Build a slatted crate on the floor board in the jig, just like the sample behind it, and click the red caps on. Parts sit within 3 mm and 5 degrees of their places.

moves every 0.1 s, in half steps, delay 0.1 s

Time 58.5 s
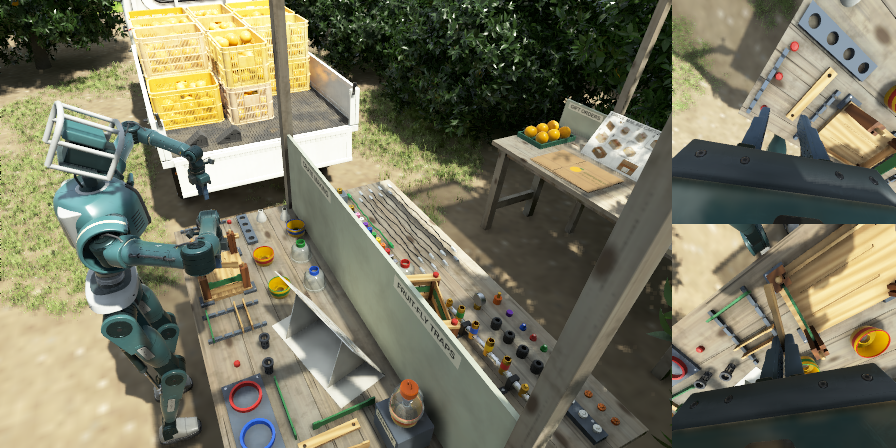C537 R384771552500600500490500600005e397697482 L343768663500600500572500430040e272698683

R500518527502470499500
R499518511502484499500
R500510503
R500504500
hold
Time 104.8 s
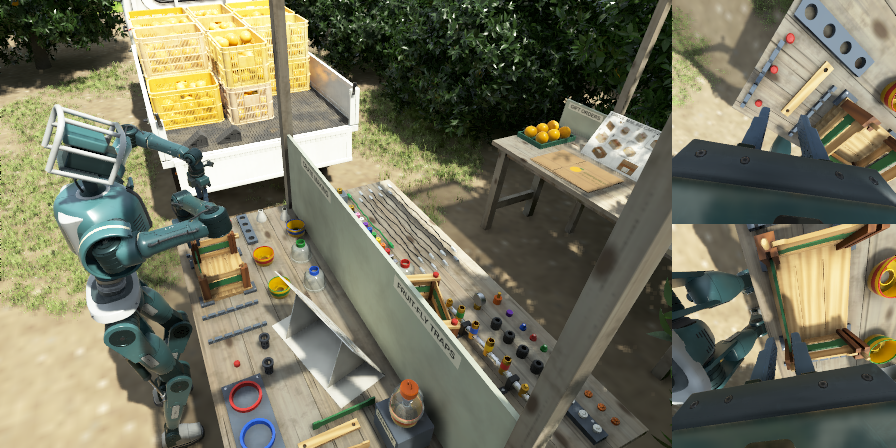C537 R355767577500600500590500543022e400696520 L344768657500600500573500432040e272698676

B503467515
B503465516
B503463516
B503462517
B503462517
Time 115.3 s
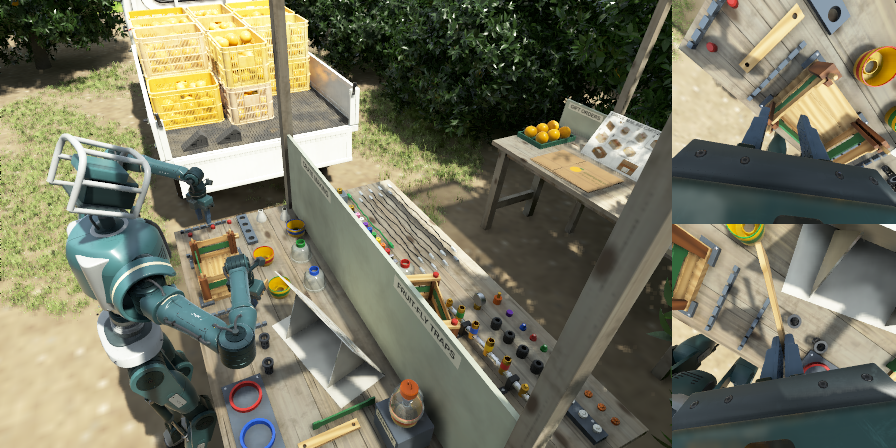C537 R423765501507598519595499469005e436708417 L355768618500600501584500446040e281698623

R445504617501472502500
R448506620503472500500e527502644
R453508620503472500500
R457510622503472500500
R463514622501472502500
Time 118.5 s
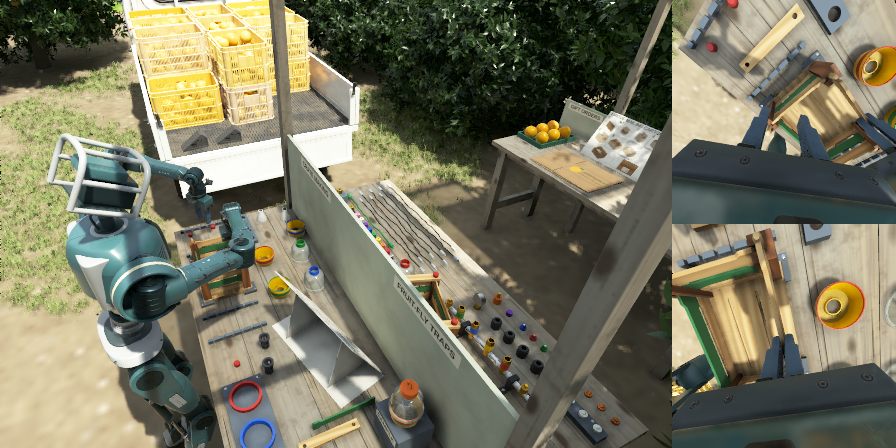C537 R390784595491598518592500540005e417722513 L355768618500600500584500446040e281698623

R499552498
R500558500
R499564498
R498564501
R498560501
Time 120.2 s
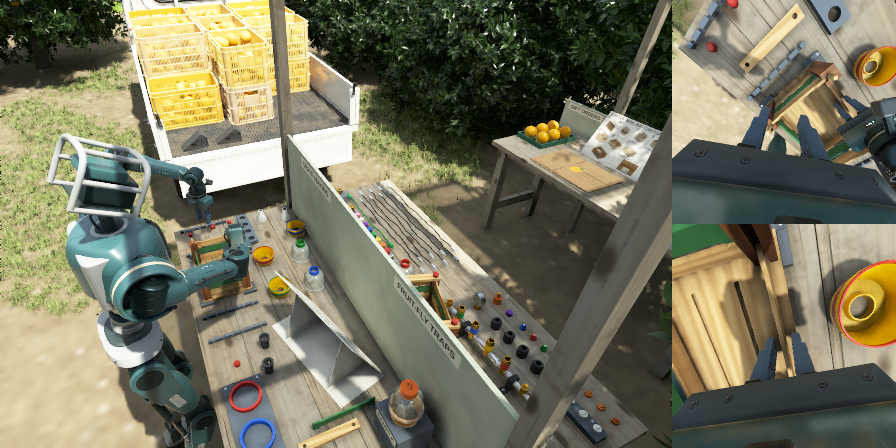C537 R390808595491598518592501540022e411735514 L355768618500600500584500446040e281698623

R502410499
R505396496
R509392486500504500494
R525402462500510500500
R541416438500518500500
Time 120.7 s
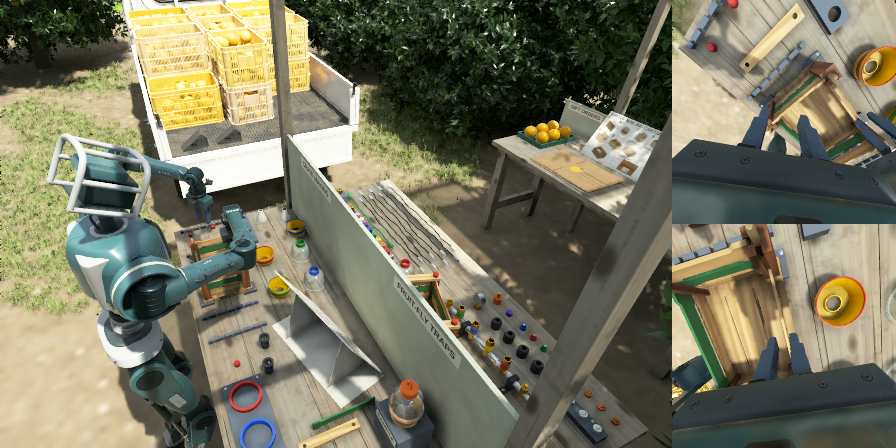C537 R391783593492598519592500538016e419722512 L355768618500600500584500446040e281698623

R554424422500522500500
R556424415500522500500
R554424413498524501500
R556424415498524501500
R556426415497524500500
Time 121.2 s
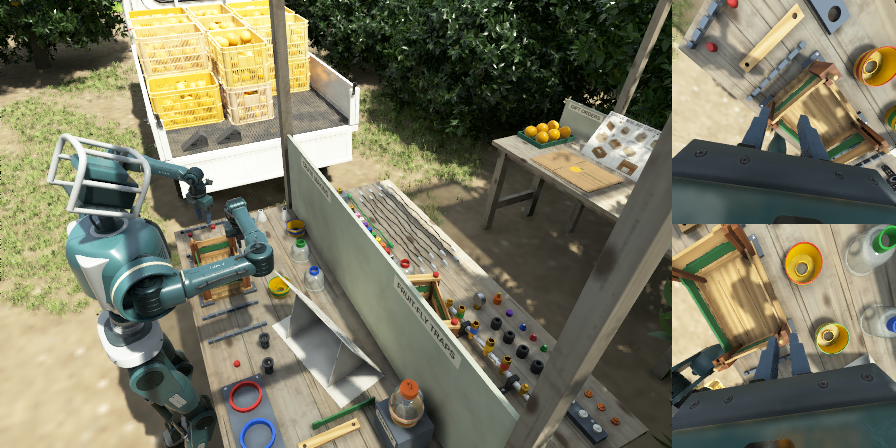C537 R405762572496598521598500519016e436711493 L355768618500600500584500446040e281698623

R557426413497524500500
R559428412498524501500
R560432411498524501500
R562446404498526501500e514470398
R565458398500528500500
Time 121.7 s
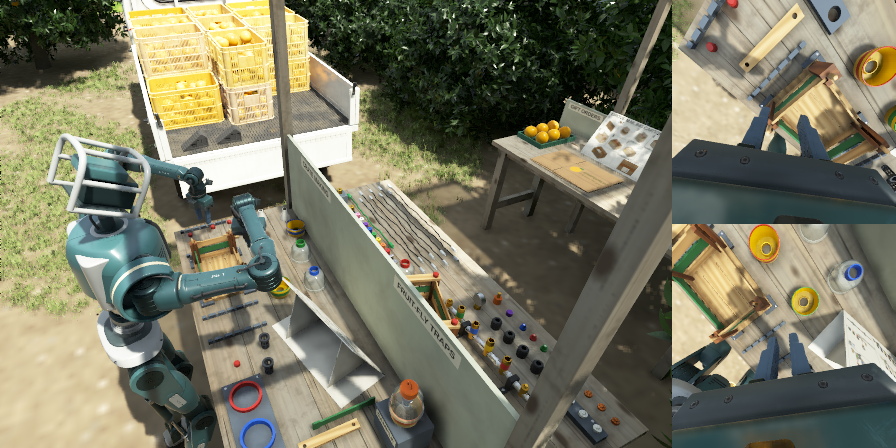C537 R419745552500598521600500500016e444701469 L355768618500600500584500446040e281698623

R568474396499528498500
R570488394497528500500
R570498392498530501500
R570500392498530501500
R570500392498530501500
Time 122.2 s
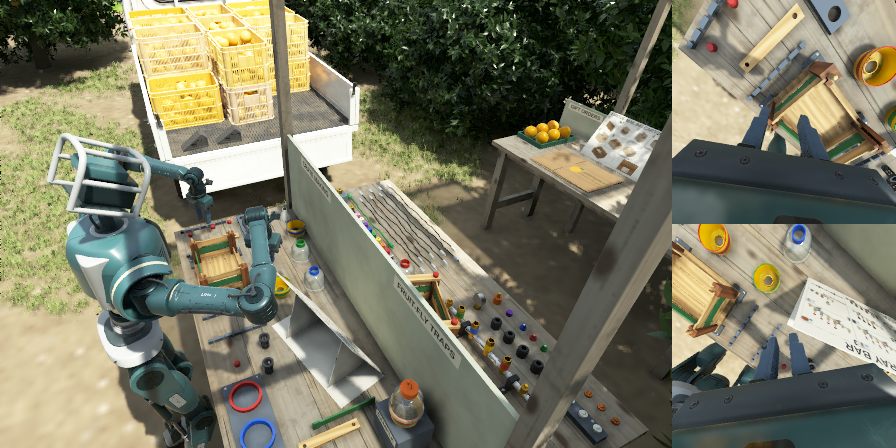C537 R438739521506598520596500472016e444700440 L355768618500600500584500446040e281698623

R569500393499530498500
R569500393499530498500
R569500393499528498500
R569500393500528500500
R569502393498528501500
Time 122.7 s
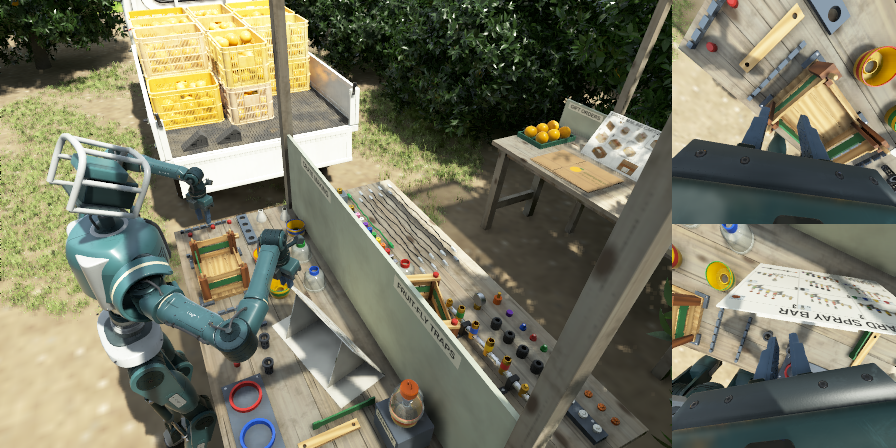C537 R457738493511598518585500448016e434703414 L355768618500600500584500446040e281698623

R569500393498530501500
R569500393499530498500
R569500393499530498500
R570500392499530498500
R570500392499530498500
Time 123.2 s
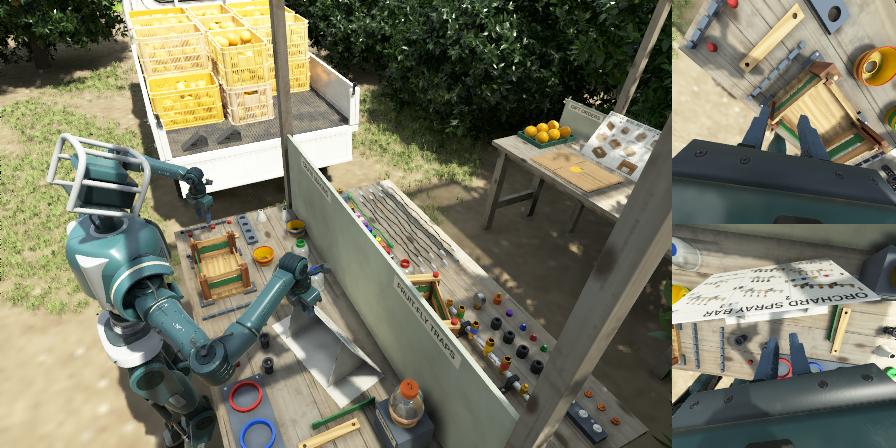C537 R475739465515598514568501427016e423705400 L355768618500600500584500446040e281698623

R569502393500528500500
R569506393500528500500
R566514395499528498500
R559544409499526498500
R546576428499520498500
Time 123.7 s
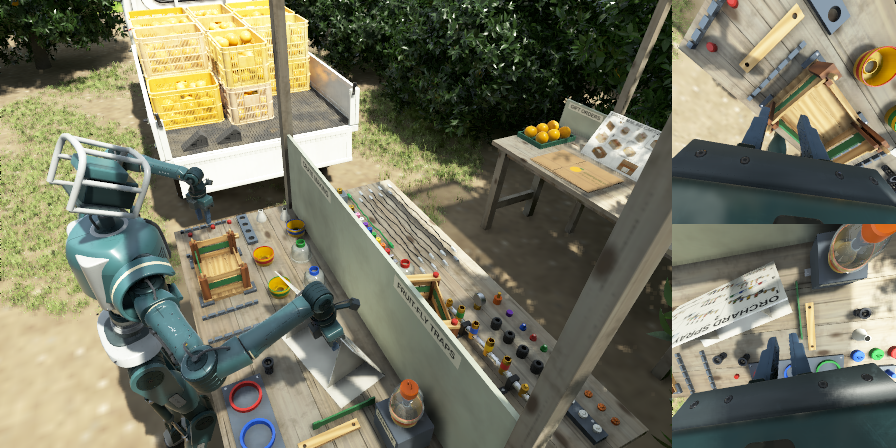C537 R492740439517598511549501413016e419705397 L355768618500600500584500446040e281698623

R529604457499512498500
R511620482
R500628497
R498628501
R498628501
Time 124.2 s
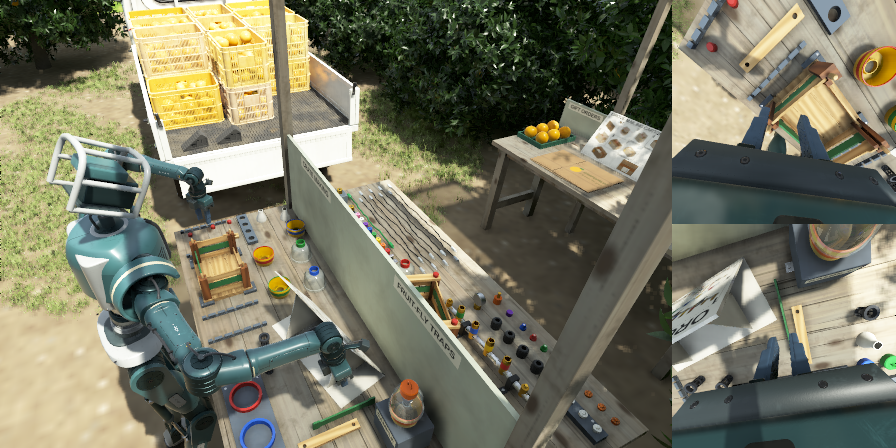C537 R498770428519598508540500408016e418707396 L355768618500600500584500446040e281698623

R500624500500500500500
R498612501e525516523
R498596501e525514523
R500570500
R500546500
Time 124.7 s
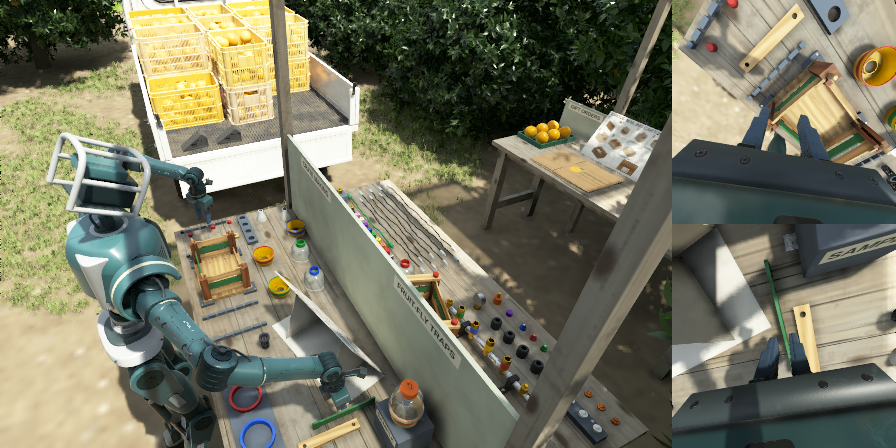C537 R498799429519598508540500408016e423712401 L355768618500600500584500446040e281698623

R499522498
hold
hold
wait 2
R502514506
R505528509500498500500
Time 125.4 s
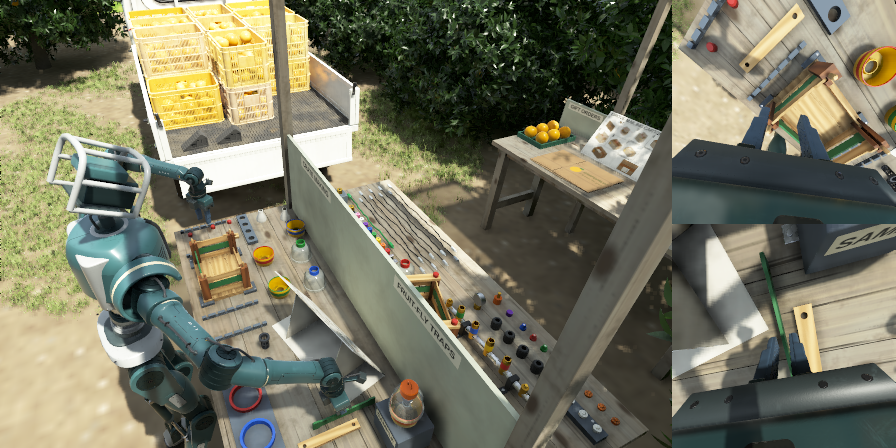C537 R498804428519598508540500408016e425713403 L355768618500600500584500446040e281698623

R506538510
R508540506500498500500
R505536503
R504528502
R501516502
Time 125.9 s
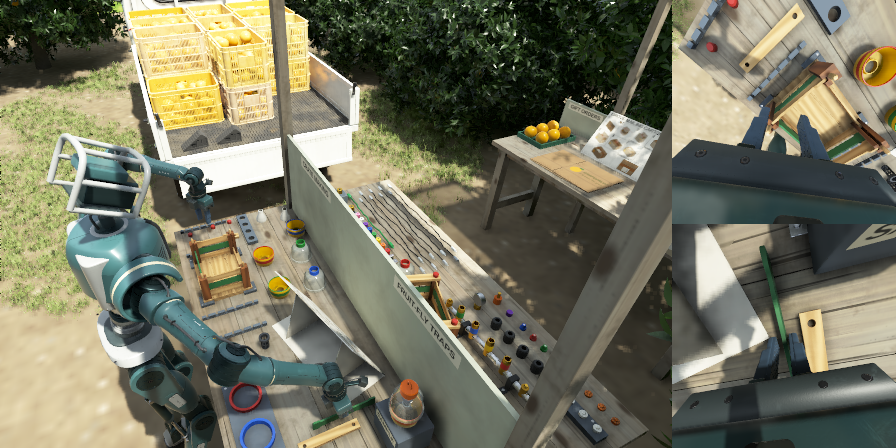C537 R500812430519598508541500409016e429717408 L355768618500600500584500446040e281698623

hold
hold
R500500500500500500484
hold
hold
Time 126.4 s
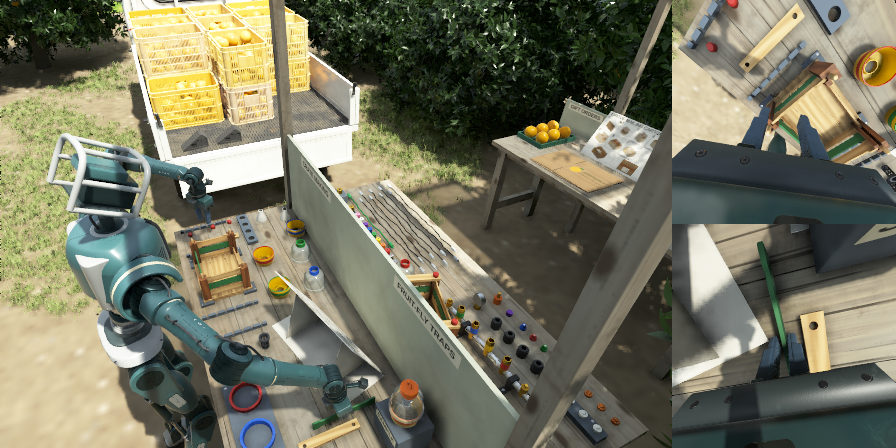C537 R500814431519598508541500409013e429719409 L355768618500600500584500446040e281698623

R500500500
hold
hold
R500482500
R500460500
R503430500
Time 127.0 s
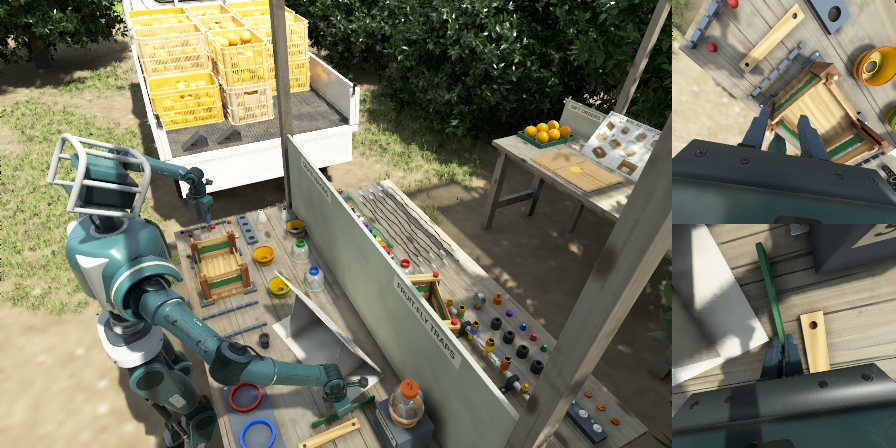C537 R500813431519598508541500409005e429718409 L355768618500600500584500446040e281698623

R501410502
R501392502
R500382500
R500374500
R501374502
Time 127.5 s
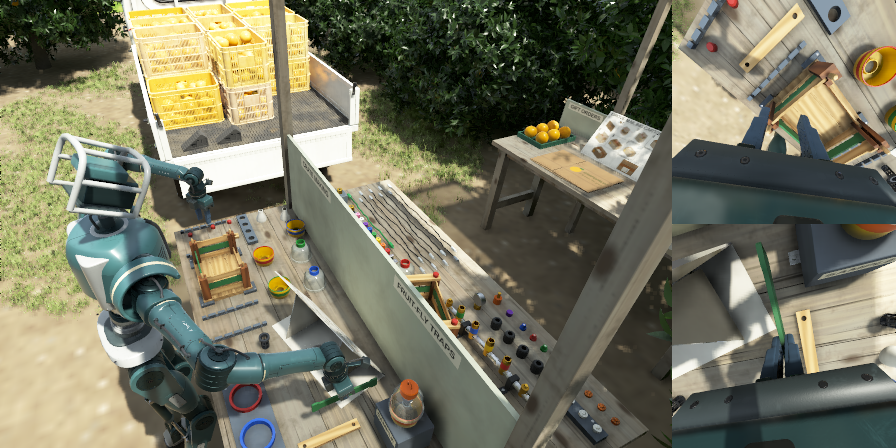C537 R500789431519598508541500409005e423711401 L355768618500600500584500446040e281698623

R501376502
R501376502
R502376499
R500376503
R492380515500496500500
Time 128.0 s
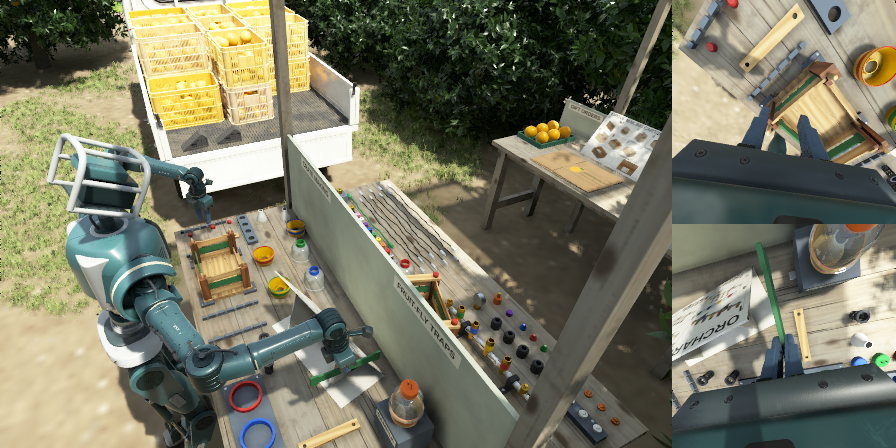C537 R500752430519598509541500409005e420707398 L355768618500600500584500446040e281698623

R481388533500492500500
R463416561500484500500
R446446587500476500500
R435474602500472500500e505492506
R431492607500472503500e507490508 Le499496498
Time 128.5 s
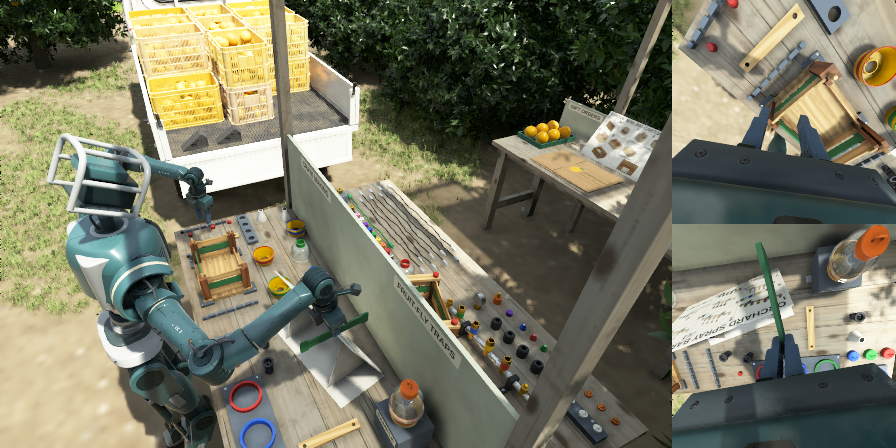C537 R493731442518598511551500414005e422704400 L355768618500600500584500446040e281698623

R430502608500472503500
R430504608501470502500
R430502608501470502500
R430502608501470502500
R430502608501470502500
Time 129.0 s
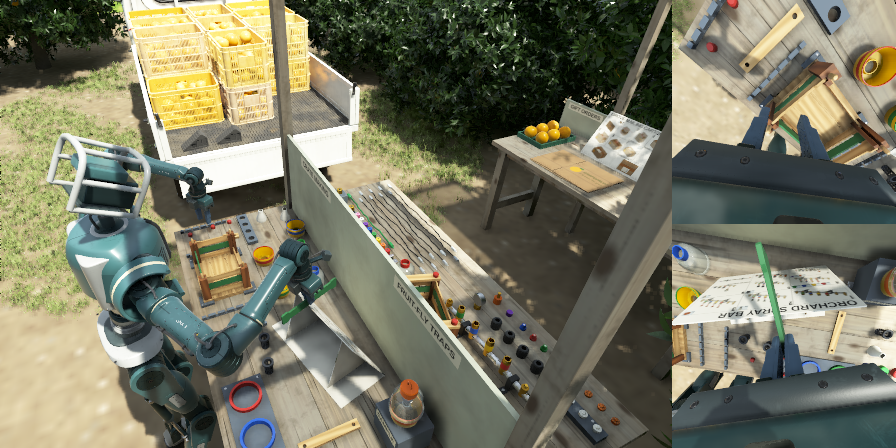C537 R472729473514598515573499432005e426702404 L355768618500600501584500446040e281697623

R430502608501472502500e535482549
R429500607501472502500
R430498606503472500500
R430500606501470502500
R431500607500470500500
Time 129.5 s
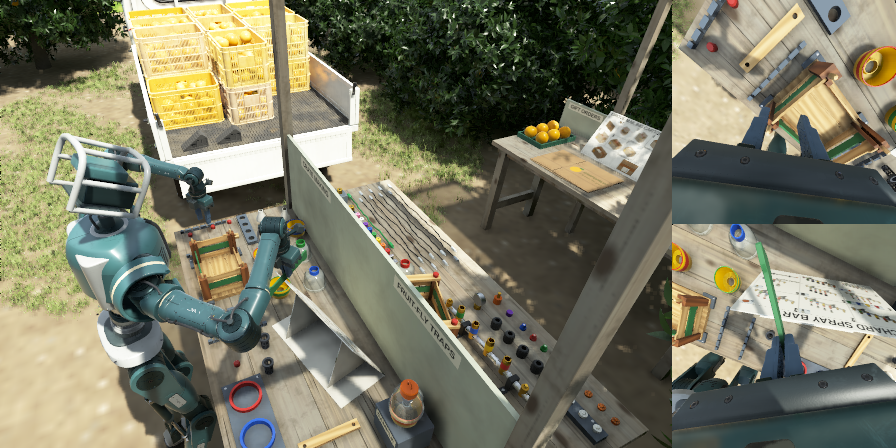C537 R454729501510598518588500453005e436699418 L355768618500600500584500446040e281697623

R431500607500470500500
R430500606501472502500e527484596
R430500606501472502500e520480599
R430502606503472500500
R430510606502472499500
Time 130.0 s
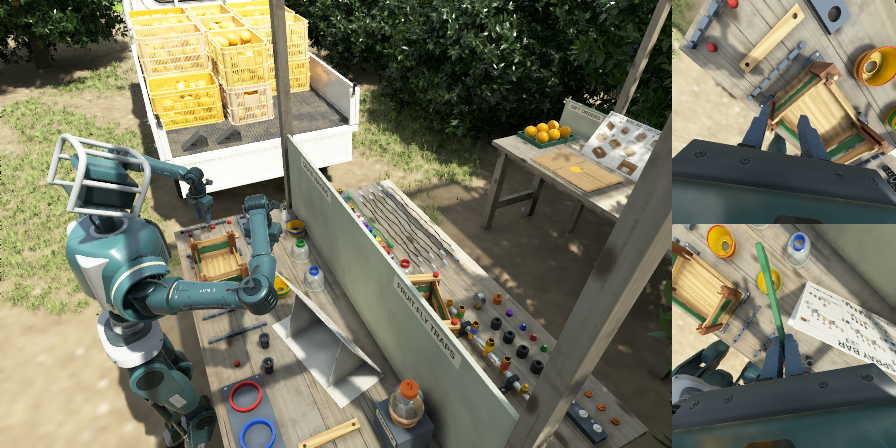C537 R435730529504598520598500478005e444695443 L355768618500600501584500446040e281698623

R433520603502472499500
R435534599500472500500
R438548596501474502500
R441562591501476502500
R443572587503476500500
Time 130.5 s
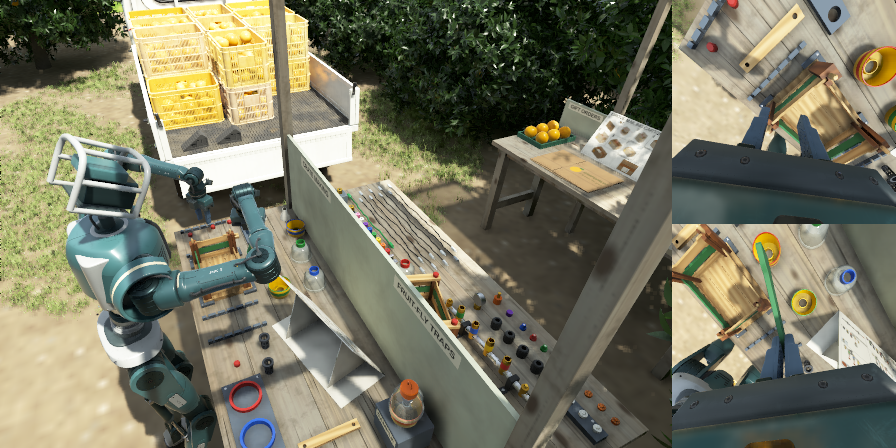C537 R417738555499598520600500503005e443695471 L355768618500600501584500446040e281698623

R443576584503476500500
R445578583500478500500
R446578581500478500500
R447578583502476499500
R447576583503478500500
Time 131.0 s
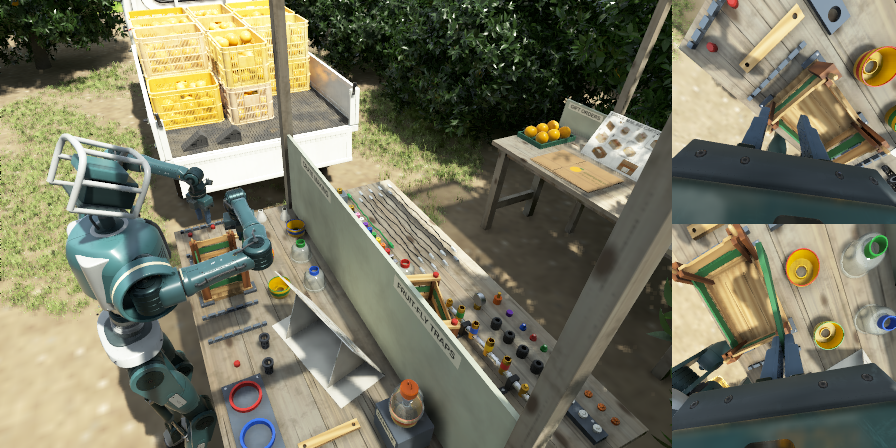C537 R404756575495598519598501522005e435705495 L355768618500600501584500446040e281698623

R449572579503480500500
R459560565502482499500
R468548549500486500500
R484534530500492500500
R493526514
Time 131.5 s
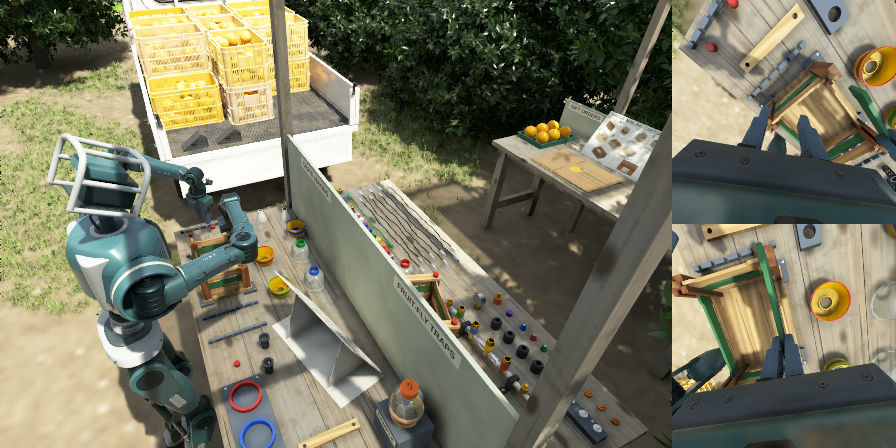C537 R390774594491598518592501539005e421715512 L355768618500600500584500446040e281698623

R500512506503498500500
hold
R502500499500500500500
hold
hold
hold
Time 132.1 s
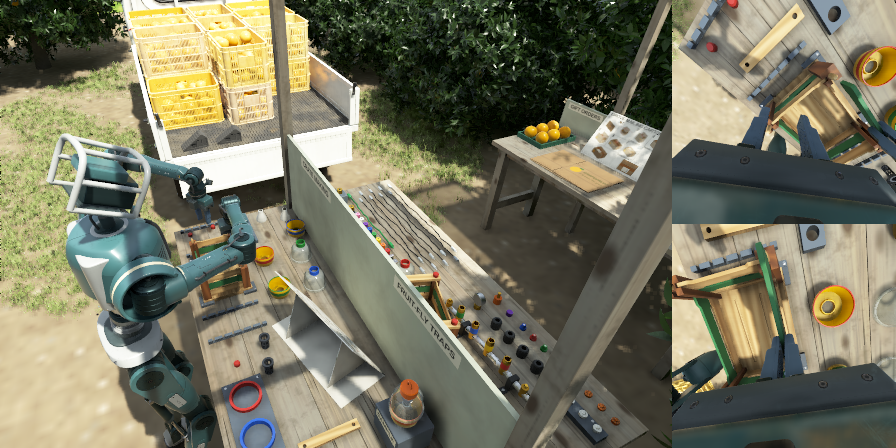C537 R390776595491598519592500540005e419717513 L355768618500600500584500446040e281698623

R499510498
R497522497499500498500
R497530497
R499530498
R500526500
R500520500
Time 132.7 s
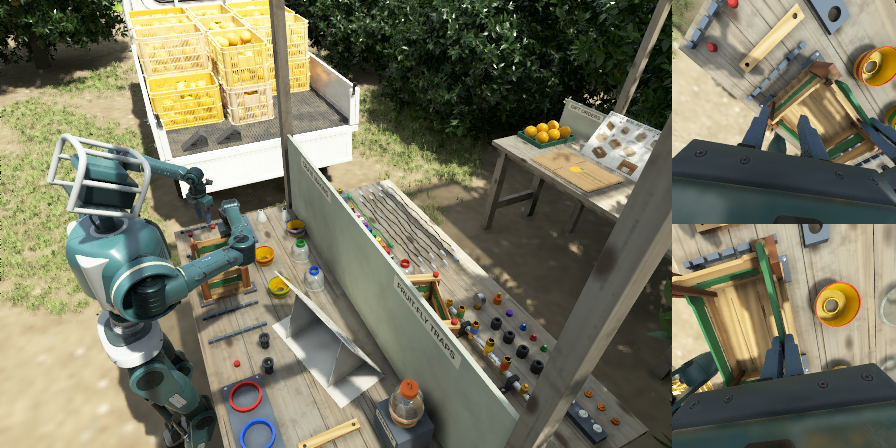C537 R390781595492598518592500540005e418719513 L355768618500600500584500446040e281698623

R502512499
hold
hold
hold
R500514500
R500530500
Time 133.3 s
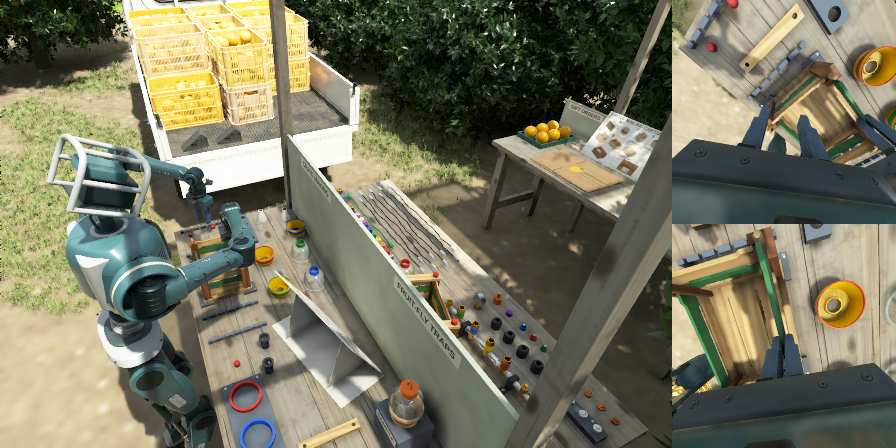C537 R390784595492598518592500540005e418721513 L355768618500600500584500446040e281698623

R500546500
R500552500
R500552500
R500548500
R500538500
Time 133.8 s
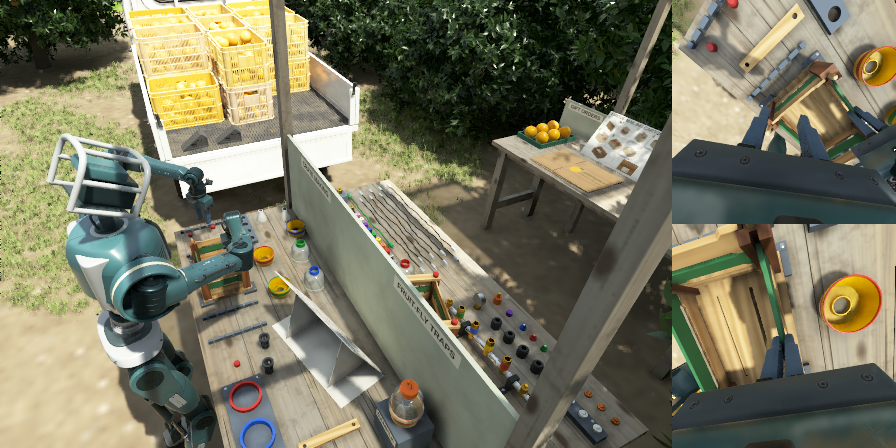C537 R390795595492598518592500540005e415726514 L355768618500600500584500446040e281698623

R500524500500500500517
R500512500
R500504500
hold
hold
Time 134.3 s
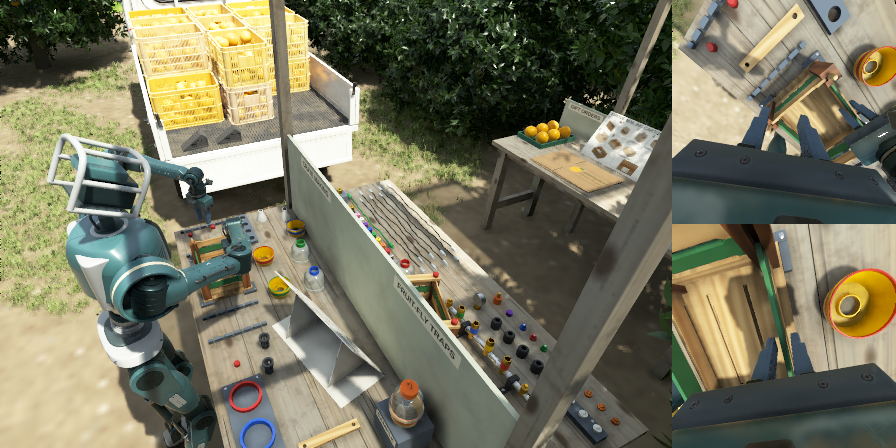C537 R390801595492598518592500540022e414730514 L355768618500600500584500446040e281698623

hold
R500482500 L498492489500492500486
R500462500 L495484473500482500500
R500438500 L492474454500470500500
R502426496500500500504 L490466440500460500500
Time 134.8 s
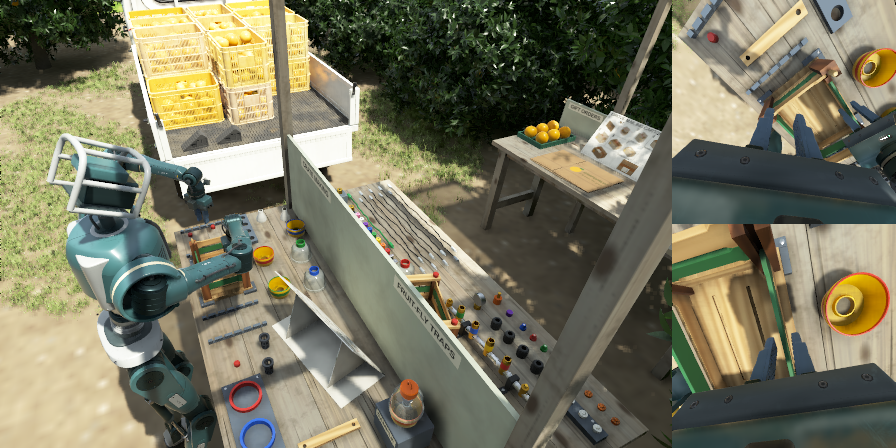C537 R390796595492598518592500540022e415728514 L354766614500600500589500454026e281697623

R506424479499502498500 L490458427500450500500
R513434457496504498500 L487454421500444500500
R522448428496508498500 L488456425500448500500
R528458404494510500500 L490464437498456501500
R530462394493510498500 L493474456498468501500
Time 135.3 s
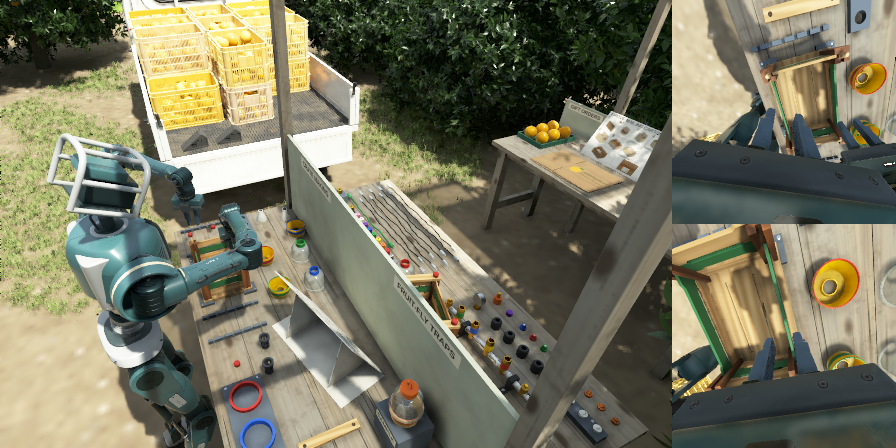C537 R392780586494598517593499537026e425717507 L352756597500600501600500493026e281694622

R530462392492510499500e555464423 L495484470500480500500
R530464392490512498500 L495492485499490498500
R532466390490512498500
R532474387492512499500
R534480386492512499500
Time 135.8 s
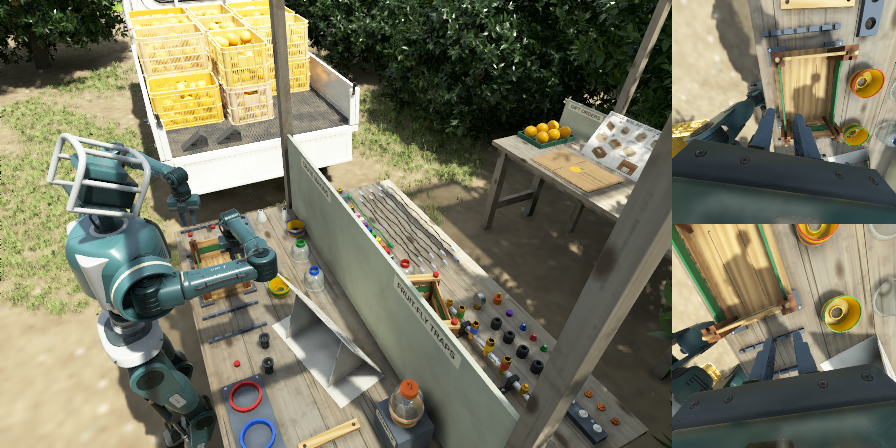C537 R401770558497599511596499528026e439709486 L350752590500600500600500510026e282692622

R532488385492510499500
R532494385492510499500
R532500385490512498500
R532502387490512498500
R527502400492510499500
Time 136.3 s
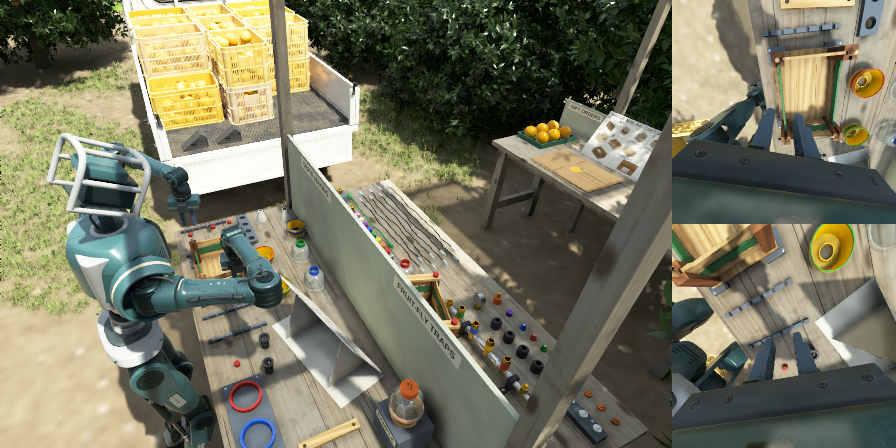C537 R410767525500600505599499517026e446706459 L350752590500600500600500509026e282692622

R523502417493508501500e490492418
R517502440493506501500
R511500461
R506500479497502500500
hold
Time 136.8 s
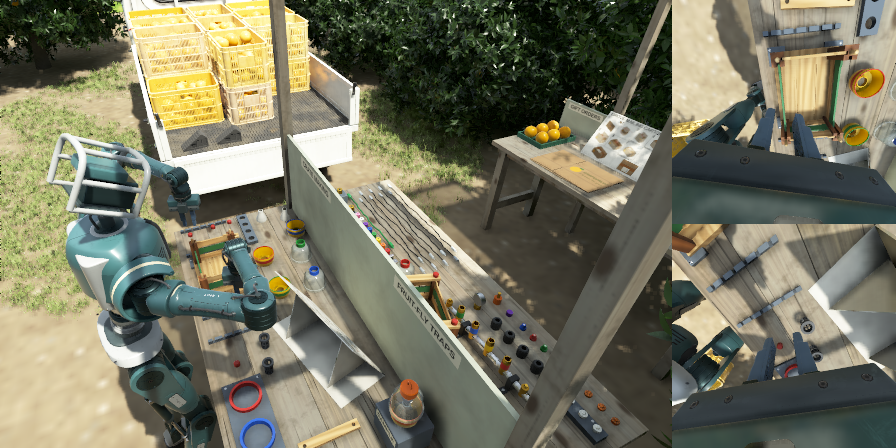C537 R415767508500600500599500511026e444705439 L350752590500600500600500509026e282692622

hold
hold
hold
B499501501
B494504508
B485510522
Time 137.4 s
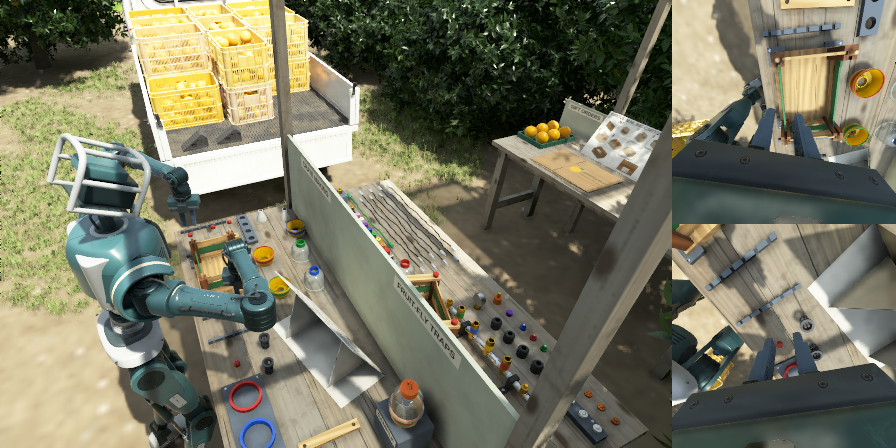C537 R415767508500600500599500511026e444705438 L350752590500600500600500509026e282692622

B474516538
B464522552
B455526562
B450529570
B447531574
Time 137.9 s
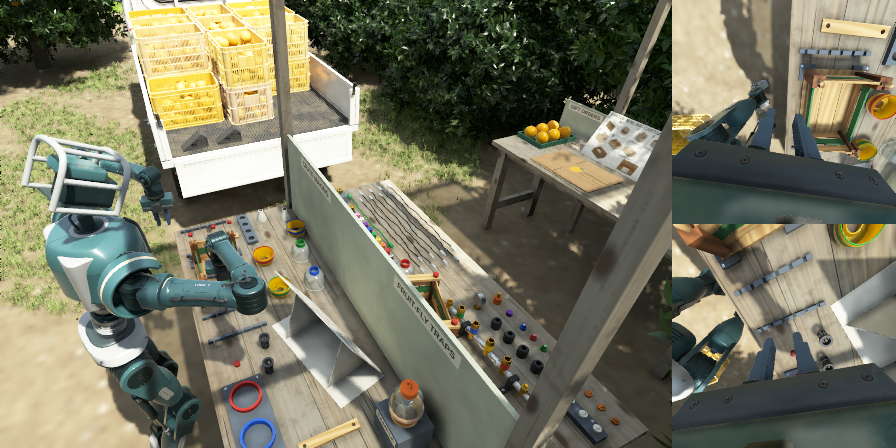C537 R399767518500600500597500523026e434705455 L325752591500600500598500521026e247692613

B448531574
B451528569
B457525561
B465521550
B475515536
